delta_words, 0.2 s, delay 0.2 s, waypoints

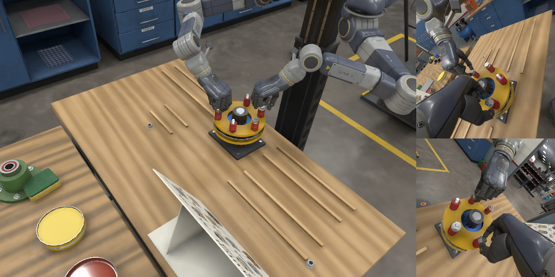R 63 739 914, 0 100 1, 89 0 -46, 3, tips 15 36 121, 16 64 122, 6 43 72, -10 40 64, -21 39 58. L 217 739 930, 0 100 0, 100 0 -6, 17, tips 15 -25 125, 15 -69 125, 7 -44 74, -10 -40 66, -22 -39 60. Base. Camera 896, 3 70 72, 100 -4 0

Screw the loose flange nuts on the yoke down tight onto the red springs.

R right 2 near 1 ccw 9 open 21t500485503i499509503m500500502r500500502l500500502 L right 0 ccw 5 close 1t501499500i500500500m500500500r500500500l500500500 B500500500
